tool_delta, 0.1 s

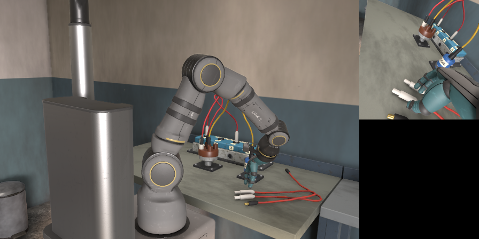R 239 402 940, -22 96 -14, 1 15 99, 27, tips 12 20 105, 18 59 105, 3 60 106. Base. Camera 463, 0 19 98, 100 -1 0

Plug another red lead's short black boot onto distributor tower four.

R499499496505508523499t500500500i500500500m500500500 B500500500
